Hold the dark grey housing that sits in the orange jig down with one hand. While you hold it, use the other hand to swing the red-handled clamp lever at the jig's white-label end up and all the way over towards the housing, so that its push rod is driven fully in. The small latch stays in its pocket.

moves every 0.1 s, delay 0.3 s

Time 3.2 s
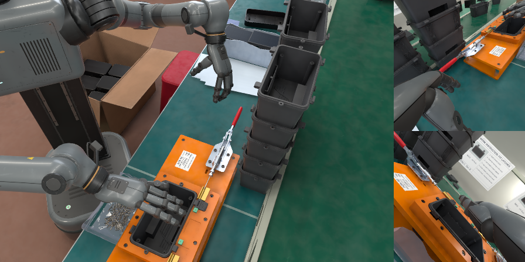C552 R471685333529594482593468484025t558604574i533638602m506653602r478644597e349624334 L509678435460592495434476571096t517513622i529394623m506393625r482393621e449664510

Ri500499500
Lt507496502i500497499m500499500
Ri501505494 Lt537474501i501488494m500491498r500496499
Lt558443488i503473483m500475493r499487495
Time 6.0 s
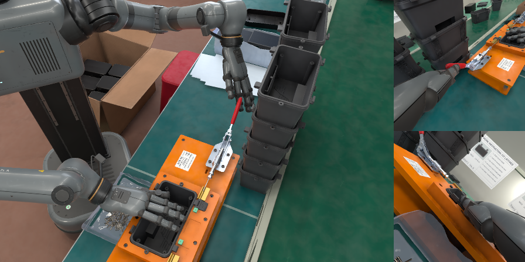C552 R471695334532593482592465483028t556604574i533640600m506656597r478644597e350631335 L518667422461592493436479574027t558397574i533359599m506347601r478355597e469662501

Rt504498501m500490511 L485498462498502500500i500500497
L485506462498502499500i500499497
Rt504498501m500489512 L486513464497502499500i500499499
Rt504499500i500499500m500489512 L488520467497502500500
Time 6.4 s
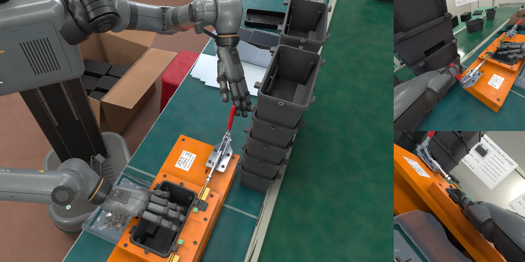C552 R471695334532593482592465483027t557604574i533639601m506656598r478644597e349632335 L511660405461591491439482577028t558397574i533356593m506347601r478355597e477660496

Rt504499500m500488512 L490524473498502500500i500501502e502501496
Ri500503496m500488512 L492525479498502500500
Rt503499500m500488513 L495523486i500502504
Rm500488513 L497519491499501500500
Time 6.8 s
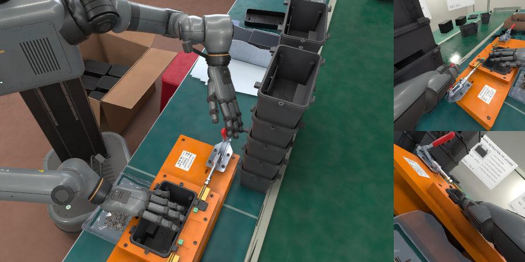C552 R471695334532593482592465483027t558603574i533638602m506655599r478644597e349632335 L506666392461591489441484579029t558397574i534355591m506347601r478355597e480660492

Rm500487513 L498513495i500503505
Rt504499500m500487513
Rt503499500 Li499505506
Rt503499499m500486513 L500503501
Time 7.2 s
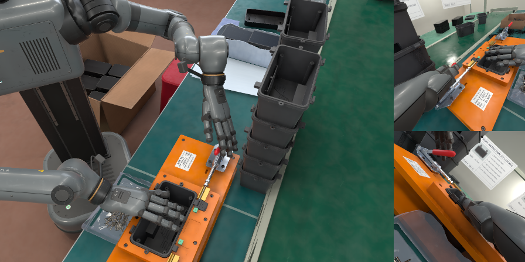C552 R471695333533593481592464483028t559603574i533640601m506655600r478644597e349632335 L504675386461591488442486580029t558397574i534354592m506347601r478355597e479661492

Rt499500500m500486514 Li499505506
L500494505i499505507
R498509500t501500500m500486514 L500481510
R497500499t500501500m500485515 L498471517i499504505
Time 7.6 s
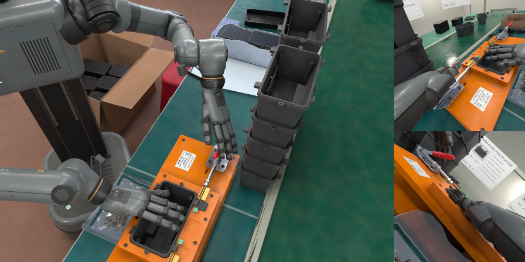C552 R471695333533593481592464484028t561602574i533640600m506654600r478644597e349632335 L504675386461591487442486580029t558397574i534355593m506347601r478355597e479661492

R497485499 L498467524
R496470498t498501500 L498468529i500499498
R496457498t497501500m500499501e494471496 L498471533i500498497
R493456497m500507493 L497475535i500498497
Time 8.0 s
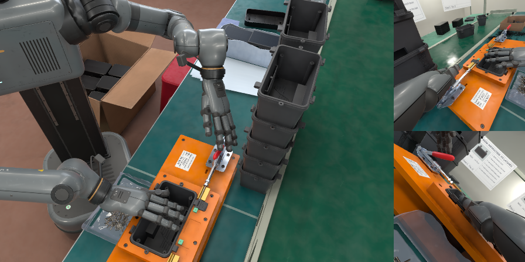C552 R470693333531593481592465484023t561602574i533640600m506644611r478644597e349629334 L503664393461591488442486580026t558397574i533360599m506347601r478355597e478660493

R491460496i500499500m500509491 L496479534
R491466495i500503496m500508492 L497484530
R492472495m500506493 L498488526e490499510
R495481497m500504496 L499492518500500500500e492495511
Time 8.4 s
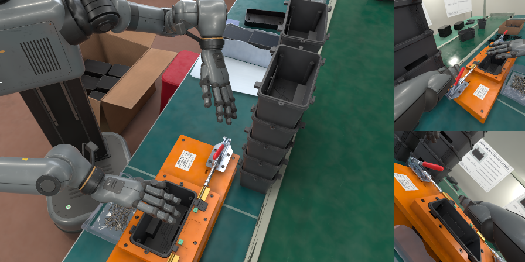C552 R468677332530594481593467484023t558603574i533640600m506645610r478644597e345618333 L502654405461591487442487580027t558397574i533358597m506347601r478355597e474661497

R498492499 L499497508
hold
R500501499i500499500 L501500500
Ri500503496
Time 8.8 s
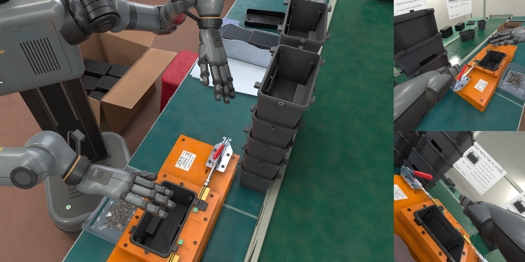C552 R465666331529594481593468484027t558603574i533640600m506653601r478644597e342613332 L501649415462591487442487580028t558397574i533358596m506347601r478355597e470661501

hold
hold
hold
hold
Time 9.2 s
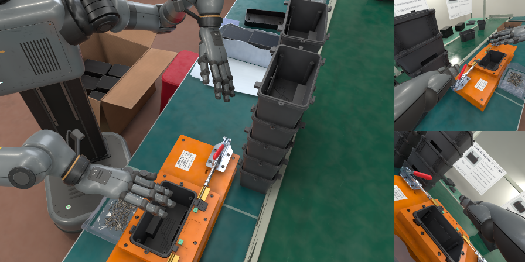C552 R465666330529594482593468484026t558603574i533639601m506653601r478644597e342613332 L501649415461591487442487580028t558397574i533358596m506347601r478355597e471661501

Ri500499500
Ri500503496
hold
hold
hold
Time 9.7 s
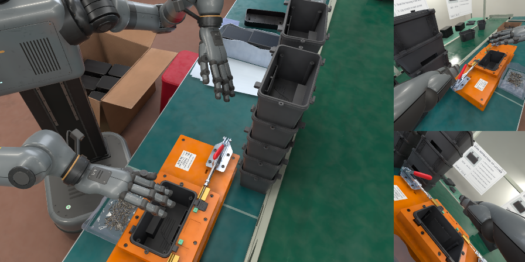C552 R465666330529594482593468484026t558603574i533638602m506653601r478644597e342613332 L501649415461591487442487580028t558397574i533358596m506347601r478355597e471661501

Ri500499500
Ri500503496
hold
hold
hold
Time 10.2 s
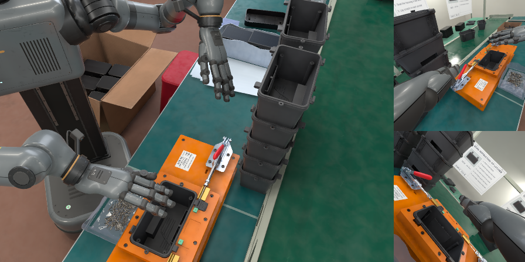C552 R465666330529594482593468484026t558603574i533638602m506653601r478644597e342613332 L501649415461591487442487580028t558397574i533358596m506347601r478355597e471661501

hold
Ri500499500
hold
Ri500503496
hold
hold
hold
hold
hold
hold
Ri500499500
Ri500503496
hold
hold
hold
hold
Ri500499500
Ri500503496
hold
hold
hold
hold
Ri500499500
Ri500503496
hold
hold
hold
Ri500499500
hold
Ri500503496
hold
hold
hold
hold
hold
hold
hold
hold
hold
hold
hold
hold
hold
hold
Ri500499500
Ri500503496
hold
hold
hold
hold
hold
Ri500499500
Ri500503496
hold
hold
hold
hold
Ri500499500
Ri500503496
hold
hold
hold
Ri500499500
hold
Ri500503496
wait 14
Ri500499500
Ri500503496
hold
hold
hold
hold
hold
Ri500499500
Ri500503496
hold
hold
hold
hold
Ri500499500
Ri500503496
hold
hold
hold
Ri500499500
Ri500503496
hold
hold
hold
hold
Ri500499500
hold
Ri500503496
hold
hold
hold
hold
hold
hold
Ri500499500
Ri500503496
hold
hold
hold
hold
Ri500499500
Ri500503496
hold
hold
hold
hold
Ri500499500
Ri500503496
hold
hold
hold
Ri500499500
hold
Ri500503496
done
